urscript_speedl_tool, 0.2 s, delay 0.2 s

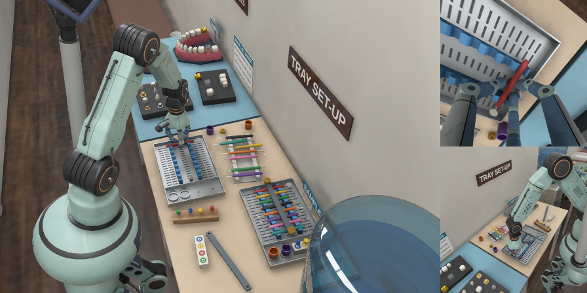R -182 1138 1284, -2 100 1, -26 -1 96, 20, tips 0 -24 147, 12 7 147, -15 8 146. Base. Camera 1168, -1 67 74, 100 2 0

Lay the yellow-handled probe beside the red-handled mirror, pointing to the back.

speedl(in_tool([0.001, 0.001, -0.040, 0.00, 0.00, 0.00]), a=5)
rq_move(223)
set_thumb([0.000, 0.000, 0.000])
set_index([0.000, 0.000, 0.000])
set_middle([0.000, 0.000, 0.000])
set_base([0.000, 0.000, 0.00])
